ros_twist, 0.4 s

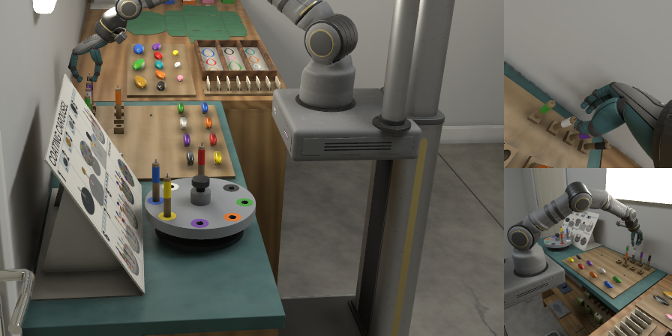R 645 -146 139, 0 0 -100, 99 -11 0, 24, tips 12 21 104, 20 57 106, 5 57 106. Base. Camera 529 1759 785, -15 -89 -43, -99 14 5

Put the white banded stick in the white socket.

twist: {linear: {x: 0.000, y: 0.000, z: -0.064}, angular: {x: 0.00, y: 0.00, z: 0.00}}
gripper: {position: 0.024}
thumb: {thumb_x: 0.000, thumb_y: 0.000, thumb_z: 0.000}
index: {index_x: 0.000, index_y: 0.000, index_z: 0.000}
middle: {middle_x: 0.000, middle_y: 0.000, middle_z: 0.000}
cmd_vel: {linear: {x: 0.000, y: 0.000}, angular: {z: 0.000}}
